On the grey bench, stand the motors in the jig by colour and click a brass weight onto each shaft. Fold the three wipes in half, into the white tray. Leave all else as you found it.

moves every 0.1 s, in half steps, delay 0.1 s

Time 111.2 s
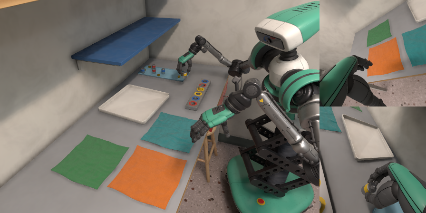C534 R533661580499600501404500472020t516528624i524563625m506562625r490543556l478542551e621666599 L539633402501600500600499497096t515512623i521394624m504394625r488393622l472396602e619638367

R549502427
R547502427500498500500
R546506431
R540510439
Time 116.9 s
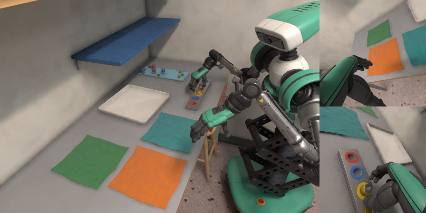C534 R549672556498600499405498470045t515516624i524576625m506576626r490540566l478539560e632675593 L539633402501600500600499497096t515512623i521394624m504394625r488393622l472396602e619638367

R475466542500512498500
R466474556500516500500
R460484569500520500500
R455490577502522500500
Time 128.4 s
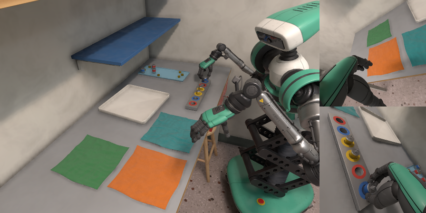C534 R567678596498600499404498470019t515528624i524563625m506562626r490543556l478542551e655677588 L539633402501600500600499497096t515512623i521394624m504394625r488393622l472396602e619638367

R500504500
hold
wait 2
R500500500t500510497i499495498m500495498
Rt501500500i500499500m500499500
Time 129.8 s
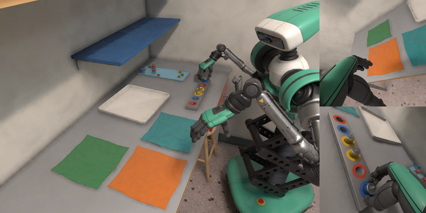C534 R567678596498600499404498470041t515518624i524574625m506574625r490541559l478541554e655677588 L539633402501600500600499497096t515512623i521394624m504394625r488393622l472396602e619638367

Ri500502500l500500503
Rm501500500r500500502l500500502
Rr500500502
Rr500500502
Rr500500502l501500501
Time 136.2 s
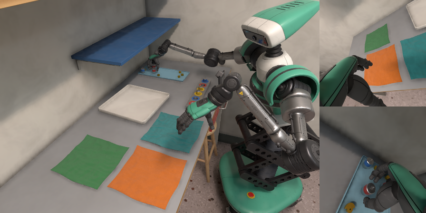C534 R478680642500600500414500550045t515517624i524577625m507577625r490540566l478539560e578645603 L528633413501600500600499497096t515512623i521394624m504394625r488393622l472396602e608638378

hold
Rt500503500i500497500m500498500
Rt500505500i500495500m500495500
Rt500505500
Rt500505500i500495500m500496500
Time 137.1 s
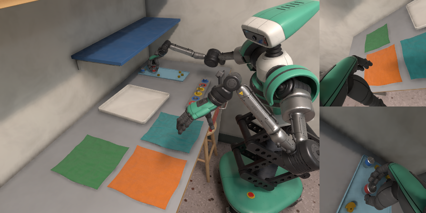C534 R478680642500600500414500550028t515525625i524567625m507569625r490540566l478539560e578645603 L528633413501600500600499497096t515512623i521394624m504394625r488393622l472396602e608638378

Rt500505500i500495500m500496500
Rt500500499i500499500m500496500
Rm500495501
Rt500505499i499497499m500499500
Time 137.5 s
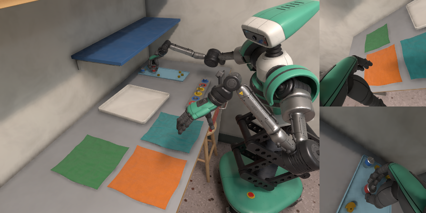C534 R478680642500600500414500550024t515526625i524565626m507565625r490540566l478539560e578645603 L528633413501600500600499497096t515512623i521394624m504394625r488393622l472396602e608638378

Rt501514497i499494498m499497498r500500498l501501498
Rt501515497i499493499r500500497
Rt502515496i499492498m500495497l501501497
Rm500494498r500500497
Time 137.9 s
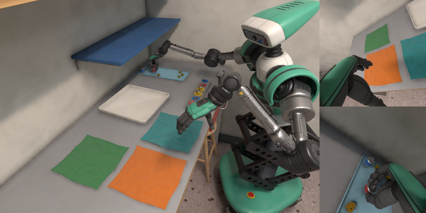C534 R478680642500600500414500550021t514529624i524564626m506564625r490541564l479540558e578645603 L528633413501600500600499497096t515512623i521394624m504394625r488393622l472396602e608638378

Rt502514496i499491497r500500497l501500498
Rl500500498
Rt502515496r500500497l500500498
Rl500500498
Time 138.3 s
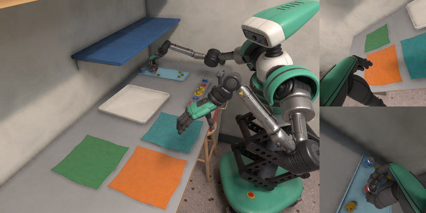C534 R478680642500600500414500550020t515529624i524564625m506564625r490540561l479540555e578645603 L528633413501600500600499497096t515512623i521394624m504394625r488393622l472396602e608638378

R500494500t502516495i498491497m500494497r500501497l500501498
R500486500r500501497l500501498
R500472500t502517495i498490497m500493497l500501498
R502460500r500501498l500501498
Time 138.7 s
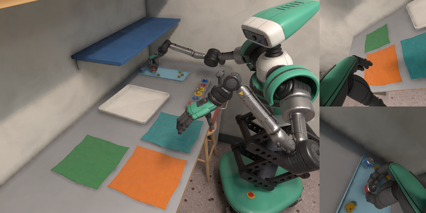C534 R478677642500600500414500550020t515529624i524564625m506564625r490541557l478541552e578644603 L527633413501600500600499497096t515512623i521394624m504394625r488393622l472396602e608638378

R500458500t502517495
R500468500t502519494i498489496m500492497r500501499
R500482500r499501499
hold
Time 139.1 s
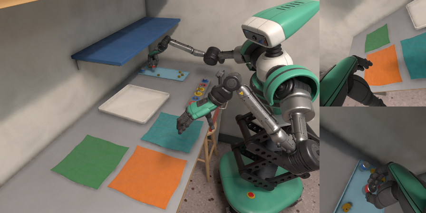C534 R478671642500600500414500550020t514529624i524564625m507564625r490542556l478542551e577642603 L528633413501600500600499497096t515512623i521394624m504394625r488393622l472396602e608638378

R500496500t503520494i498489497m499492497
hold
hold
B499501500
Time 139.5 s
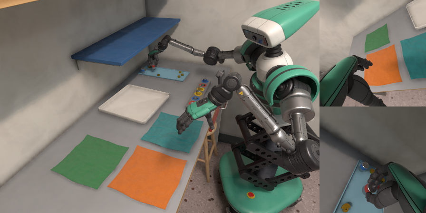C534 R478671642500600500414500550020t515529624i524564625m506564625r489543556l478542551e577641603 L528633413501600500600499497096t515512623i521394624m504394625r488393622l472396602e608638378

B494506500
B485514500
B476523500
B473526501
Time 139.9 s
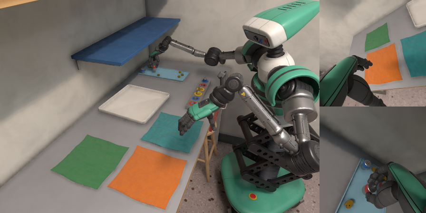C534 R482672638501600499414501550020t515529624i524564625m506564625r489543556l478542551e582641598 L532633409501600499600499497096t515512623i521394624m504394625r488393622l472396602e613638373

B477522501
B487512501
hold
hold
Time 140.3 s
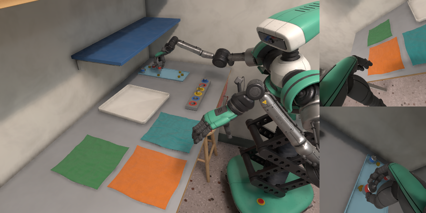C534 R489670630500600500413500550020t515529624i524564625m506564625r489543556l478542551e588641592 L540633401500600500600500498096t515512623i521394624m504394625r488393622l472396602e619638367

hold
hold
hold
hold
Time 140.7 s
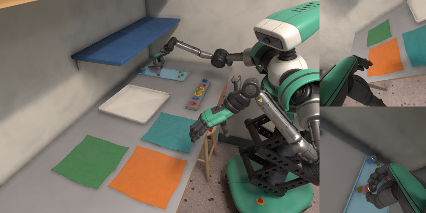C534 R488671631500600500413500550020t515529624i524564625m506564625r489543556l478542551e588641592 L539633402501600500600499498096t515512623i521394624m504394625r488393622l472396602e619638367

hold
Rt503519494i498487496r500501500
hold
hold
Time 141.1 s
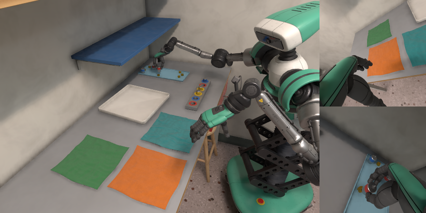C534 R488671631500600500413500550020t515529624i524564625m506564625r490543556l478542551e588641592 L539633402501600500600499498096t515512623i521394624m504394625r488393622l472396602e619638367

R510496493500496500500
R517496487500494500500
R531494480500488500500
R542492471500484500500
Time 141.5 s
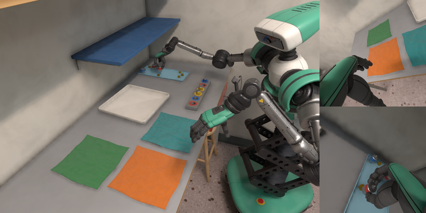C534 R492670629500600500411500546020t515529624i524564625m506564625r490543556l478542551e591645594 L539633402501600500600499498096t515512623i521394624m504394625r488393622l472396602e619638367

R556488462500478500500
R563488456500476498500
R567486454500474498500
R569488451500472498500
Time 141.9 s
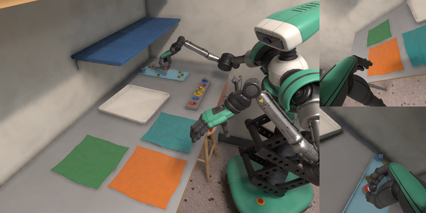C534 R504668621500600501405500533020t515529624i524564625m506564625r490543556l478542551e604653600 L539633402501600500600499498096t515512623i521394624m504394625r488393622l472396602e619638367

R571488451498472498500
R571488451498472498500
R571488451498472500500
R569488449498472500500
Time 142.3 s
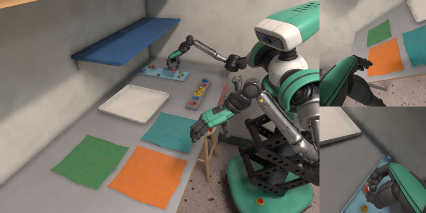C534 R518666612499600500401499514020t515529624i524564625m506564625r490543556l478542551e617657604 L539633402501600500600499498096t515512623i521394624m504394625r488393622l472396602e619638367

R569490447498474500500
R569492447498474498500
R569494447498476498500
R567494446498476498500
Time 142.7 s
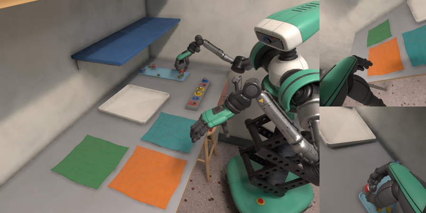C534 R532664603499600500400499497020t515529624i524564625m506564625r490543556l478542551e627661605 L539633402501600500600499498096t515512623i521394624m504394625r488393622l472396602e619638367

R567494446498476500500
R567494448498476500500
R567496448496476500500
R567498450496478498500
